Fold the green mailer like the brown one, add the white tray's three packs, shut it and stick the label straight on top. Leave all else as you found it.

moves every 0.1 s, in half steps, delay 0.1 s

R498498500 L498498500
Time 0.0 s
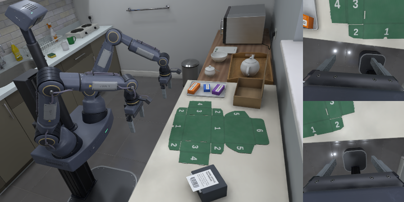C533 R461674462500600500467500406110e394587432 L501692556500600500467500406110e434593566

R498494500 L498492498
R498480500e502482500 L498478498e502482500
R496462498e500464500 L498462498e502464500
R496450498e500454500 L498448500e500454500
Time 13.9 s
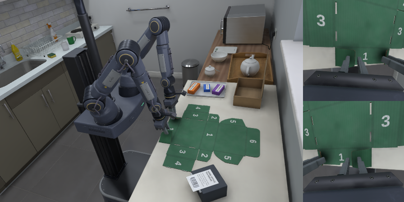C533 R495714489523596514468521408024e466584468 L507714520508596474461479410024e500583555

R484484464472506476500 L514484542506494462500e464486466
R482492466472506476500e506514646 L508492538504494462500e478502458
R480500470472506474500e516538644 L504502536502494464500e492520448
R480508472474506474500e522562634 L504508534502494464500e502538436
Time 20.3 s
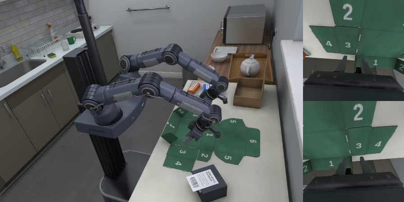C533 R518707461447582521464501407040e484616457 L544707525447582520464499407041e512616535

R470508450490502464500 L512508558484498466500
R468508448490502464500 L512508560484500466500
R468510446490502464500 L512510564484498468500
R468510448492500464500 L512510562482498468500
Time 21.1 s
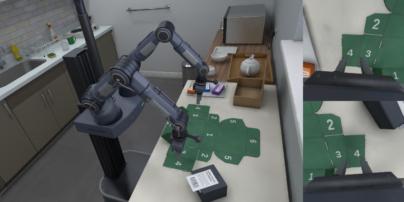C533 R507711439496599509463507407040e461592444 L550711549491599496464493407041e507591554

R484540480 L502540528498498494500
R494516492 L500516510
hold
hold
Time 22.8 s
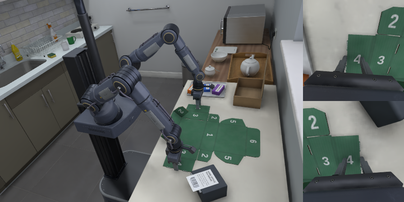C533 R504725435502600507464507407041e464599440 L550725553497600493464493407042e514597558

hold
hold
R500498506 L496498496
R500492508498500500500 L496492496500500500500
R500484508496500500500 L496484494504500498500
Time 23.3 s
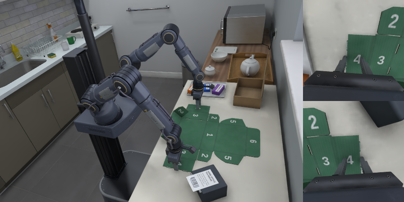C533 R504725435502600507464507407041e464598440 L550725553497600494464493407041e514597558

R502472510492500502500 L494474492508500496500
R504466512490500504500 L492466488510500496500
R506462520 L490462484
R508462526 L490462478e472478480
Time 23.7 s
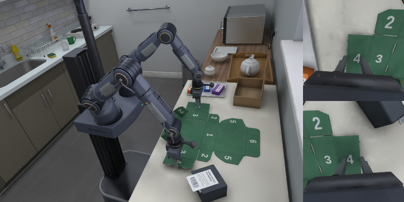C533 R504719436500600500464500407042e465594446 L550719553500600501464501407042e509594552

R510462530 L488464472
R510466532 L486466468
R512468538 L484470464
R512476538 L484476466
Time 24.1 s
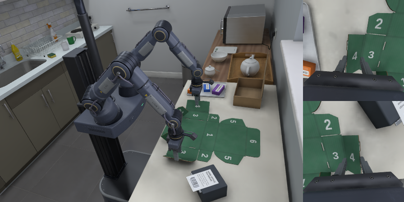C533 R506712441500600499463499407041e463589451 L548712548500600501464501407042e503589548

R508486528 L488488476
L492498488
hold
hold
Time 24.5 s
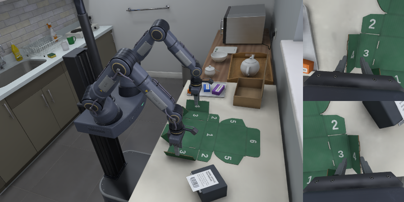C533 R508709444500600499463499407041e463587453 L546709544500600501464501407042e500587547

R506484492 L508484504
R516472480 L524470504
R548484482506500496500 L550482482494500502500
R578508492508500496500 L566508456492500502500
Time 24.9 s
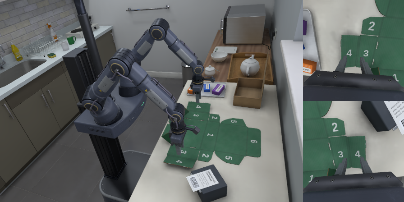C533 R510706442500600500464500407040e461586452 L550705544500600500464500407041e500586548

R598524496510500496500 L576524438490500504500
R594530498508500496500 L570530438490500504500
R578546506 L554548444
R562560512502500498500 L538562452
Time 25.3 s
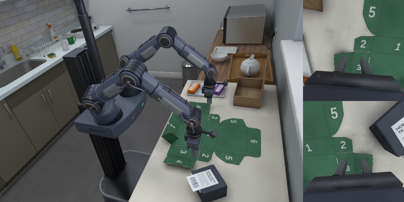C533 R530711441503600507464507407040e470598449 L566711532497600494464493407041e509597546

R532544510 L518544474
L504516490498500498500
hold
hold
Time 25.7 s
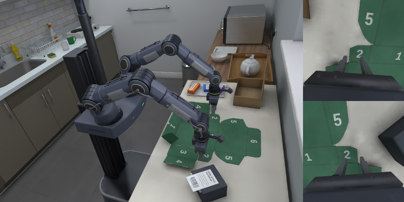C533 R536719442503600507464508407040e477608450 L569719527497600493464492407041e513608543

hold
R500500500
hold
hold
R500510500 L500510500
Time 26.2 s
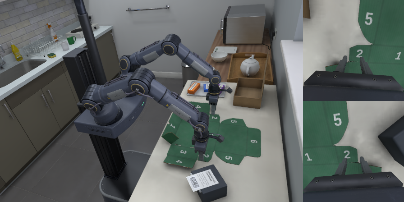C533 R536719442503600507464508407040e477608450 L569719527497600493464492407041e513607543

R502522500 L502522500e508526490
R504528502 L502530498
R504526502 L502526496
R504514504 L500516496
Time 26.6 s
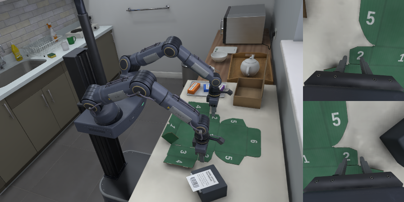C533 R537723442503600507464508407040e478611450 L570723526497600493464492407041e514611542

R502506508 L498506494
R502500512 L496500492
R500500510 L494500490
R500500508
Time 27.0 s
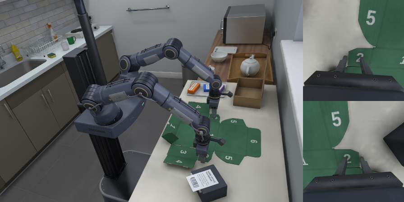C533 R538725443503600507464508407041e479613450 L570725525497600493464493407041e515613541

R500500506502498500500 L496500496
hold
hold
hold
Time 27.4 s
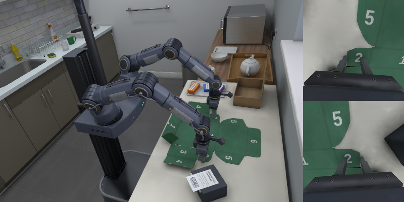C533 R538725444503600507464508407041e479613451 L569725525498600493464493407041e514613540

R500498504 L496498496
R500492504498500500500 L496492496500500500500
R500484506496500502500 L496484494504500498500
R500472510492500502500 L496472494508500496500
R502464512490500504500 L494466490510500496500
R506458518492500502500 L492460484506500498500
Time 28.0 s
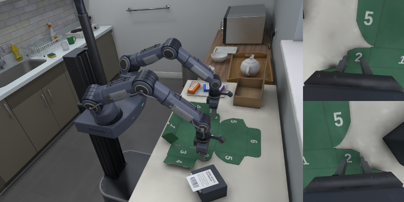C533 R538722444501600503464503407041e480611453 L569722525499600497464497407041e512611538

R508458524 L490458478
R508460530 L486460472
R510466532 L486466470
R506480524 L488480478
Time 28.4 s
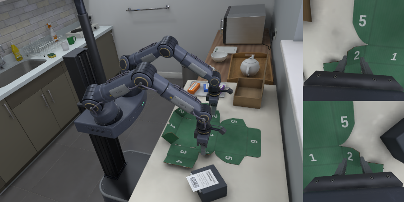C533 R539714447500600499464499407041e479605458 L568714521501600501464501407042e508606535

hold
L496500496
R500500506
R500500504504500498500 L496500500496500502500
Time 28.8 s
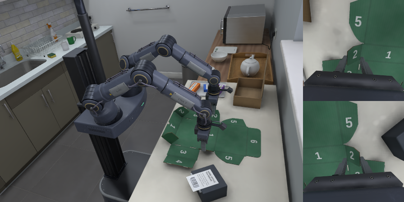C533 R540711449500600499464499407041e479604460 L567711519500600501464501407041e506605534

R494498490516500494500 L502498512486500506500
R488498474528500490500 L508498528474500510500
R484516462532500488500 L514514540468500512500
R484536462530500488500 L512534540468500512500
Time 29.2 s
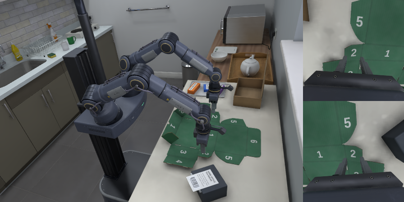C533 R539711446504599512464513407040e476604452 L569712522496599489464488407041e510604541

R488550476526500490500 L508548526474500510500
R496548494520500492500 L502548508480500506500
R500530510 L494530492488500504500
R504510516504500498500 L492512486
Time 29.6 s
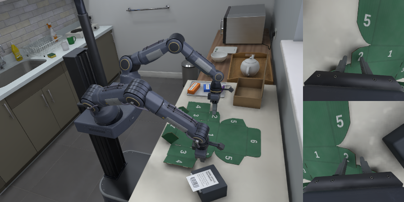C533 R537721442510595528466530411040e472614438 L570721527489595472466470411041e520610555

R506492520 L490494480
R506482520 L490482480
R506470522 L490470480
R506464522 L490464480e484480482
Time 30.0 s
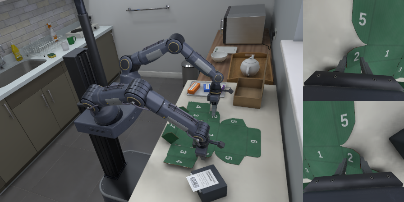C533 R539720445511595529466531411041e473614439 L569720523489595471466469411041e520611554

R508464530 L488464472
R510464536 L486466466500500500500
R512468542 L482470462
R514474544 L480474458
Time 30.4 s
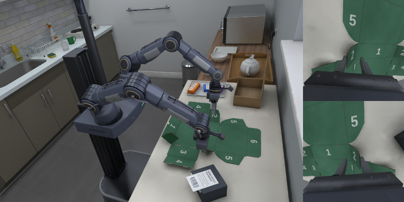C533 R541712451511595529466531411040e473609442 L567712517489595471466469411041e516606550

R514482544 L482480458
R514488542 L482488460
R514496542 L484496462
R514502542 L482502460
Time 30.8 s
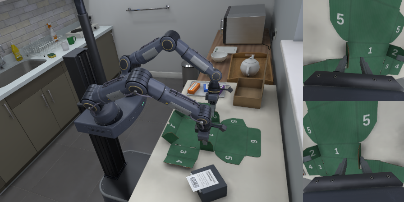C533 R544709460511595529466531411040e474606447 L563709508489595472466469411041e513603546

R512508540 L484508462
R512514536 L484514464
R512520534 L486520468
R510526530 L486526470
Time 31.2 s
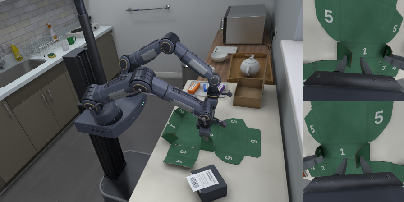C533 R548711468511595529466531411040e478608452 L560712500489595472466469411041e511605542

R508530526 L488530476
R506532522 L490532480
R504530514 L494530488
R500526510 L494526492
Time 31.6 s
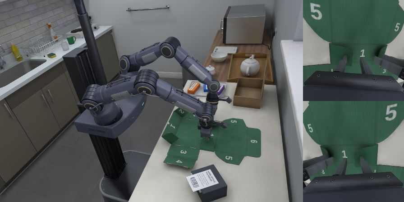C533 R550718473511595529466531411040e481612455 L558718495489595472466469411041e511609538

R498514504 L496514496
R498504502 L498504500
hold
hold
R492476484494500510484 L504478516512500508490
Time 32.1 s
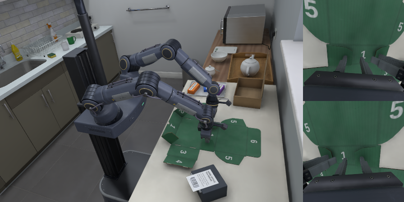C533 R550721474511595529466531411040e482615455 L558721494489595471466469411040e512612537

R486456468486500520500 L512456534526502516500
R484452454484498524500 L514450544532504520500
R480466454486498524500 L510464550532504522500
R484482452486496524500 L498476554532504524500
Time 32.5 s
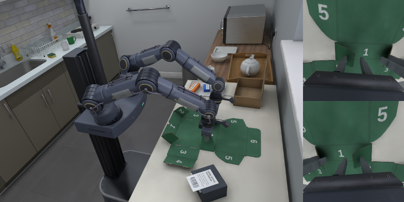C533 R548714468500598522463521409040e483612458 L560714500480597486467479408041e512614535

R490494454486496524500 L484482558532506524500
R494506456488496524500 L468488560530506524500
R496510460488496522500 L462492560528506522500
R496508478492498514500 L474496538518504514500
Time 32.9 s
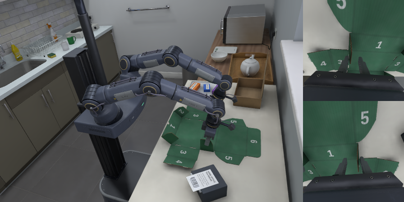C533 R546712458482598513463506407040e486620461 L557710511463593509466495406030e514621534

R498502494
L496498502
hold
hold
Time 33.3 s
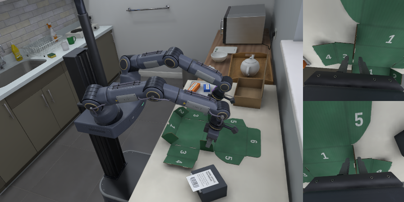C533 R546713455476597509464500407024e488626462 L554710516458589517464500407030e514622534

R498498500500500500476
hold
hold
hold
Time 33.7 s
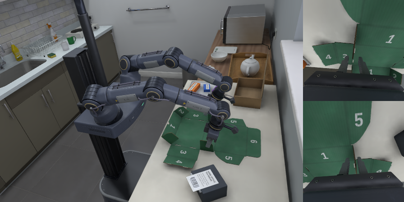C533 R546713455476597509464500407021e488626462 L554710516458589516464500407030e514622534

hold
hold
hold
hold
R492494504494500486500
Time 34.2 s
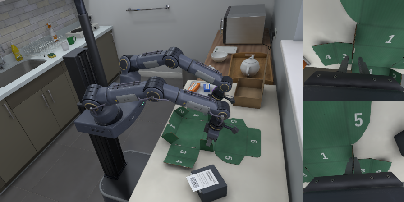C533 R546713455476597509464500407002e488626462 L554710516458589516464500407030e514622534

R486490506490500472500
R480488506488500466500 L496498502
R480490506486500466500
R482490508486500466500
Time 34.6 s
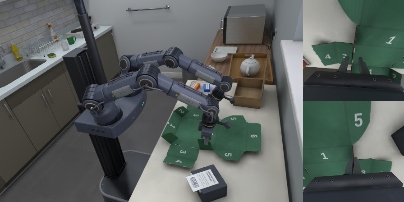C533 R543712456494600503464500407002e483611462 L554710516458589516464500407030e514622534

R482492508486498464500
R482494508486498464500
R480494506486500462500
R480496508486500464500
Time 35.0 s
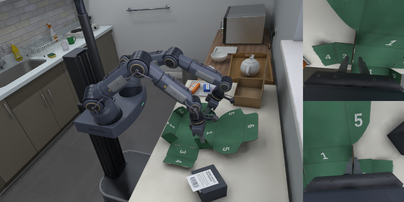C533 R539710457519598493464500407002e476596466 L554710516458589516464500407030e514622534

R480498508486500464500
R480502508486500464500
R480502508486500466500
R488502506490500478500
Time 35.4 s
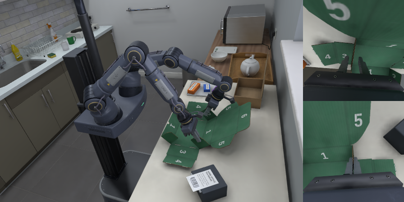C533 R535709459544588484464501407002e473589479 L554710516458589516464500407030e514622534

hold
hold
hold
R500502498 L498498500500500500470
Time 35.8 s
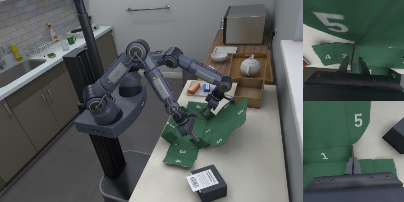C533 R534709460549585481464500407002e474589487 L554710516458589516464500407030e514622534

hold
hold
hold
hold
hold
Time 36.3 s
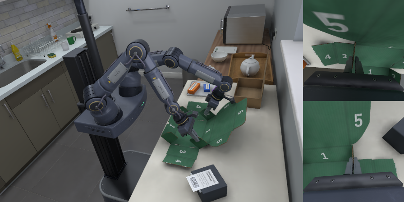C533 R534709460549585481464500407002e474589487 L554710516458589516464500407003e514623534

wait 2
R500502498498500498540
R500502498498500498540
R500502500500500500540
R502502500500500500540
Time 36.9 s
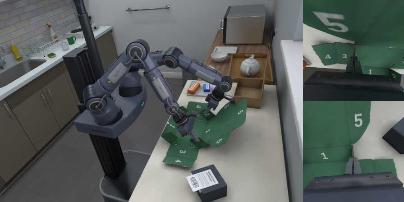C533 R534709460549585481464500407002e474589487 L554710516458589517464501407003e514622534

R502500500498500498538
hold
hold
hold
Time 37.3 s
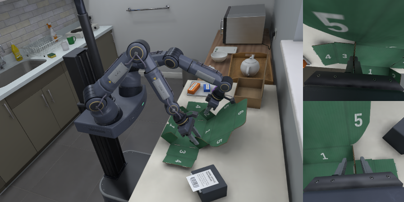C533 R534709459550585481464500407042e474590488 L554710516457589517464500407003e514623534

hold
hold
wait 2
R496496502500494502500 L496500502496500494500e490488490
R492492504498480508500 L490502504492500484500e476454488
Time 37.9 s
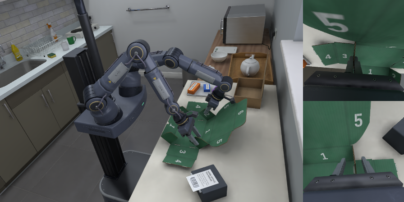C533 R534709459550585481464500407050e474590488 L554710516457589517464501407003e514623534

R488486504496470512500 L484504504490500472500
R488484506494464512500 L480506506488500466500
R488484508494466512500 L482508508486500464500
R488484508494464512500 L482510508486500462500
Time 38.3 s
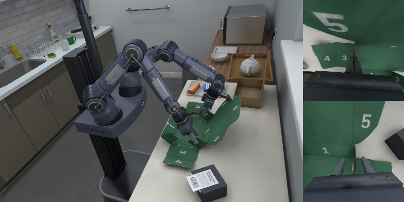C533 R533707460546588487482495402050e471586479 L552710517472595511464500407003e507610532

R488484508494464514500 L482512508486500462500
R486484506494464514500 L484514508486500464500
R486484506494466512500 L484516506488500466500
R486484506496468512500 L486516506488500468500
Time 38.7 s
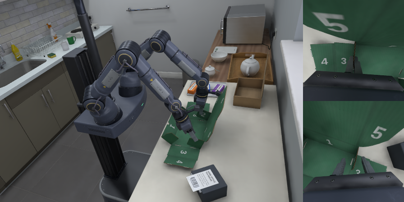C533 R530704462540592495509490401050e465584465 L548713518498600500464500407003e498596533

R484484506496466512500 L486518506490500470500
R482486508494466512500 L490518504492500478500
R478488510494466512500 L492516504494500486500
R474492512494466514500
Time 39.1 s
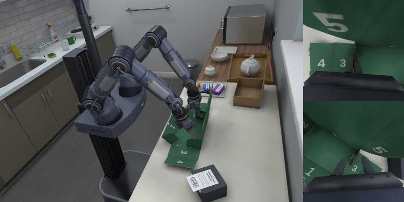C533 R527701463532595500534488407050e460584455 L546715519521598492464500407003e495591535

R470494510494466514500
R466494512494466512500
R464496514496466512500
R462498514496466514500
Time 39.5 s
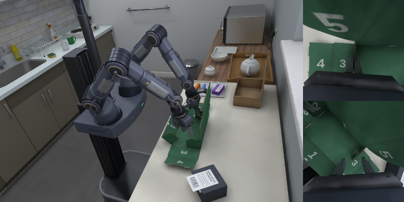C533 R521700465523597503557489419050e457584450 L546716519524597491464500407003e495590536

R462498514494466514500
R462496514494464512500
R462496514494466512500
R460496512494466512500
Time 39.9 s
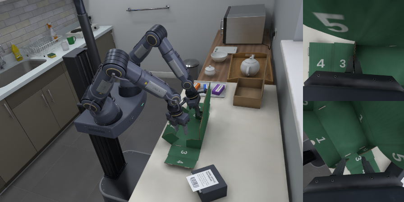C533 R513699468513599504577492437050e455584448 L546716519524597491464500407003e495590536

R462496512494466512500
R462498512494466514500
R470498510496472512500
R482498506498486506500
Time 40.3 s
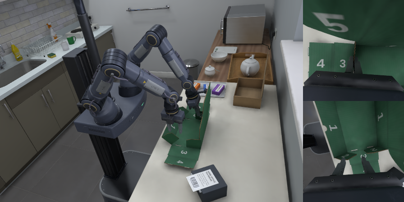C533 R505699470503600501591498458050e454583447 L546716519524597491464500407003e495590536

hold
hold
R500498502500500500500
hold
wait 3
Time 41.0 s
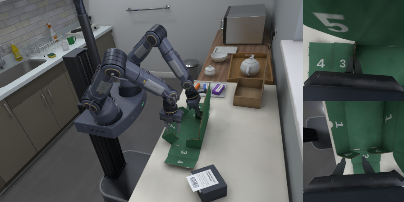C533 R503699471500600500593500464050e454583447 L546716519524597491464500407003e495590536

R500512498
R502524496500498500500
R506526496
R512518494
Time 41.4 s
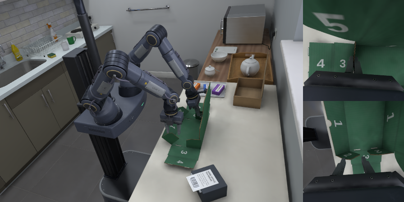C533 R504702470500600501594500465050e456585447 L546716519524597491464500407003e495590536

R522512492
R530508490
R536512488
R538514486e522528490
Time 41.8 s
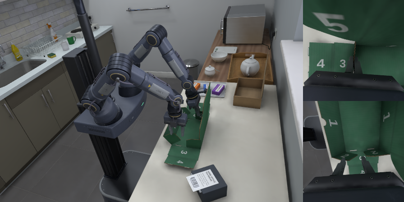C533 R509704468500600501594501465050e459588446 L546716519524597491464500407003e495590536

R536518488e522530492
R534518488498500498500e522528496
R530520490498500496500
R526520492
